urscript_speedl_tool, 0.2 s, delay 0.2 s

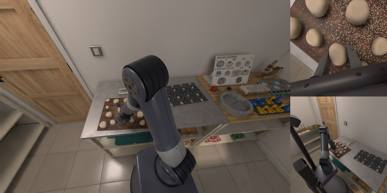R -172 666 358, -32 92 22, 55 0 83, 40. Base. Head -10 48. Camera 706, 0 74 67, 100 0 0

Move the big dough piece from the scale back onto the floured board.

speedl(in_tool([-0.003, -0.001, 0.004, 0.01, 0.01, 0.01]), a=5)
rq_move(126)
set_base([0.000, 0.000, 0.00])
set_head([0.00, 0.00])
